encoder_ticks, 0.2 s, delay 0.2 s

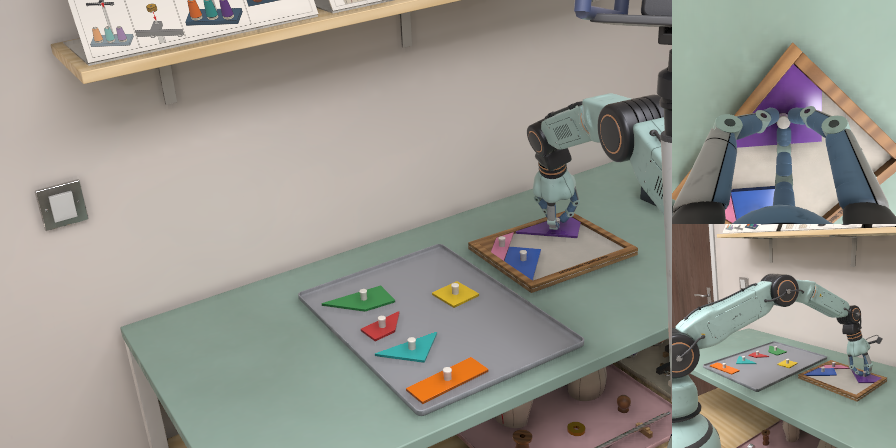R joints 15 54 55 -13 49 165, 669 -242 39, 18 -26 -95, -98 -15 -15, 13, tips 0 -15 146, 12 7 146, -13 8 146. Torso joints 267. Base. Camera -688 1005 965, 80 -40 -45, -49 -87 -9
2222,2666,2672,1900,2607,3925,13,0,-15,146,12,7,146,-13,8,146,267,0,0,2048

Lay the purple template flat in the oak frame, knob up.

2219,2649,2668,1903,2626,3920,47,0,-32,146,28,16,146,-28,16,146,267,0,0,2048
